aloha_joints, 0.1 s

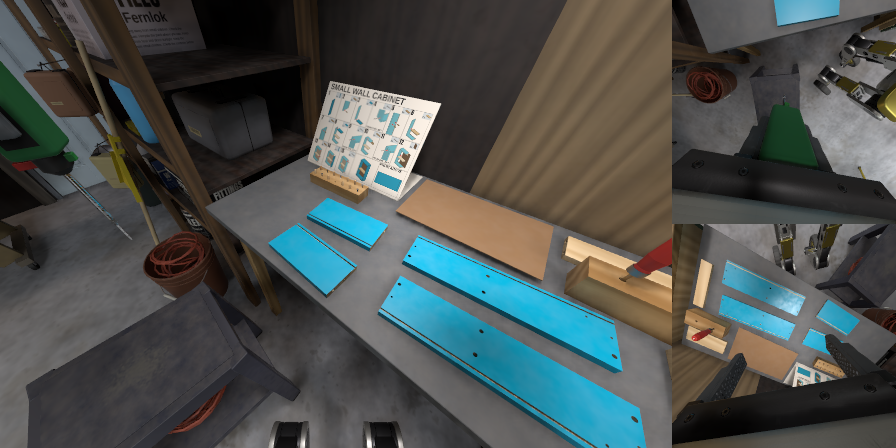R joints 162 33 -125 83 -36 110 -139, 349 -204 488, 0 0 -100, 0 100 0, 110. L joints -5 135 23 99 -43 94 -42, 358 329 384, 1 1 -100, -90 -43 -1, 42. Torso joints 386. Base. Head 0 44. Camera 122 0 463, 72 0 -70, 0 -100 0
[-0.091, 2.362, 0.406, 1.726, -0.758, 1.649, -0.728, 0.38, 2.830, 0.570, -2.185, 1.447, -0.620, 1.919, -2.428, 1.00, 0.386, 0.000, 0.000, 0.000, 0.000, 0.770]

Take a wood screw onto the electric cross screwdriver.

[-0.093, 2.366, 0.409, 1.724, -0.756, 1.650, -0.727, 0.29, 2.832, 0.574, -2.185, 1.450, -0.621, 1.918, -2.428, 1.00, 0.386, 0.002, 0.000, 0.090, 0.000, 0.769]
